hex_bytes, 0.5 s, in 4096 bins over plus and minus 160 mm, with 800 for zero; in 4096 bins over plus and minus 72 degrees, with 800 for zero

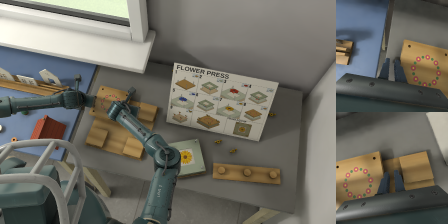R -160 1321 645, 14 87 47, 96 0 -28, 14. L -340 1321 697, 14 86 49, 96 0 -28, 14. Base. Camera 1358, 0 90 43, 100 0 0

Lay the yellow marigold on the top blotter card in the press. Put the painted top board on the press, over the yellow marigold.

81677A7DC800800800DFD81688C7D68077FF7F5DF1800800800
